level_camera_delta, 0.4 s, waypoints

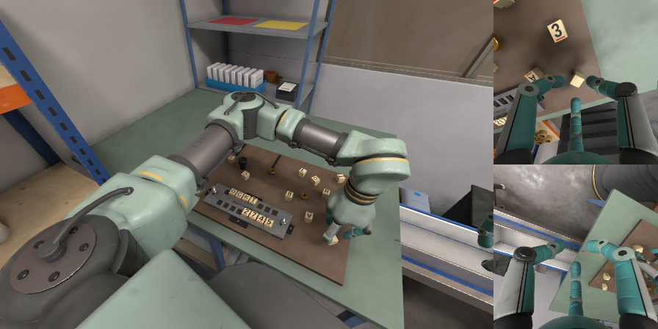R 444 354 137, 0 100 0, -82 0 57, 38, tips 0 -27 147, 23 14 147, -23 14 147. L 225 464 245, 0 100 0, 94 0 -34, 39, tips 0 27 147, 23 -14 147, -24 -14 146. Base. Head 38 43. Camera 1437, 0 69 73, 100 0 0

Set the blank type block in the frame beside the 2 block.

R500500500500500500501i500500500m500500500 L501516500500500500498t500498500i498501500m501501500 B500500500
